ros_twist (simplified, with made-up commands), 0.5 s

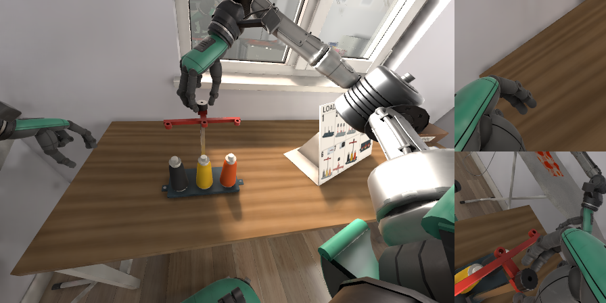R 503 -163 291, 1 1 -100, -22 97 0, 35, tips 15 22 124, 24 72 126, 6 72 126, -10 40 65, -21 39 59. L 600 159 142, -11 -19 -98, -88 48 0, 58, tips 15 -10 125, 24 -83 126, 6 -83 126, -10 -40 66, -22 -40 59. Base. Head -28 34. Camera 165 -41 474, 61 -38 -69, -45 -89 9

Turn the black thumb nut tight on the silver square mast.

right_twist: {linear: {x: 0.000, y: 0.000, z: 0.000}, angular: {x: 0.00, y: 0.00, z: 0.65}}
right_gripper: {position: 0.036}
right_thumb: {thumb_x: 0.000, thumb_y: 0.000, thumb_z: 0.000}
right_index: {index_x: 0.000, index_y: 0.000, index_z: 0.000}
right_middle: {middle_x: 0.000, middle_y: 0.000, middle_z: 0.000}
right_ring: {ring_x: 0.000, ring_y: 0.000, ring_z: 0.000}
right_little: {little_x: 0.000, little_y: 0.000, little_z: 0.000}
left_twist: {linear: {x: 0.000, y: 0.000, z: 0.000}, angular: {x: 0.00, y: 0.00, z: 0.00}}
left_gripper: {position: 0.058}
left_thumb: {thumb_x: 0.000, thumb_y: 0.000, thumb_z: 0.000}
left_index: {index_x: 0.000, index_y: 0.000, index_z: 0.000}
left_middle: {middle_x: 0.000, middle_y: 0.000, middle_z: 0.000}
left_ring: {ring_x: 0.000, ring_y: 0.000, ring_z: 0.000}
left_little: {little_x: 0.000, little_y: 0.000, little_z: 0.000}
cmd_vel: {linear: {x: 0.000, y: 0.000}, angular: {z: 0.000}}
head: {pan: 0.00, tilt: 0.00}
